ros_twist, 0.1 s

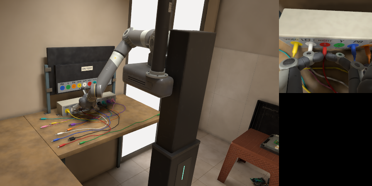R 644 123 40, 70 1 -71, 1 -100 -1, 4, tips 0 -17 158, 30 126 155, 0 10 161, -30 123 158. Base. Camera -623 775 675, 69 -65 -33, -66 -74 8

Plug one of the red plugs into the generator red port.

twist: {linear: {x: 0.019, y: -0.001, z: -0.001}, angular: {x: 0.00, y: 0.00, z: 0.00}}
gripper: {position: 0.000}
thumb: {thumb_x: 0.000, thumb_y: 0.000, thumb_z: 0.000}
index: {index_x: 0.000, index_y: 0.000, index_z: 0.000}
middle: {middle_x: 0.000, middle_y: 0.000, middle_z: 0.000}
ring: {ring_x: 0.000, ring_y: 0.000, ring_z: 0.000}
cmd_vel: {linear: {x: 0.000, y: 0.000}, angular: {z: 0.00}}
